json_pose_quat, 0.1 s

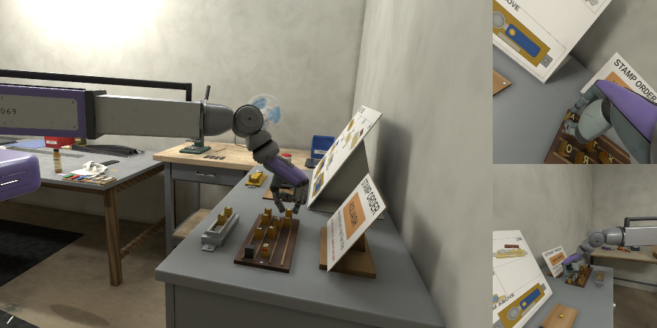R 762 336 984, 0 0 -100, 100 8 0, 3, tips 15 31 122, 16 62 122, 6 36 87, -8 31 78, -18 32 71. Base. Camera 870 -349 1260, -30 92 -24, 95 32 4
{"arm": {"position": [0.762, 0.336, 0.984], "rotation": [0.001, -0.677, -0.736, 0.001], "gripper": 0.003, "thumb": [0.015, 0.031, 0.122], "index": [0.016, 0.062, 0.122], "middle": [0.006, 0.036, 0.087], "ring": [-0.008, 0.031, 0.078], "little": [-0.018, 0.032, 0.071]}, "base": [0.000, 0.000, 0.000]}

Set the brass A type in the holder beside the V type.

{"arm": {"gripper": 0.001, "thumb": [0.015, 0.035, 0.122], "index": [0.016, 0.064, 0.122], "middle": [0.006, 0.037, 0.087], "little": [-0.017, 0.033, 0.070]}}
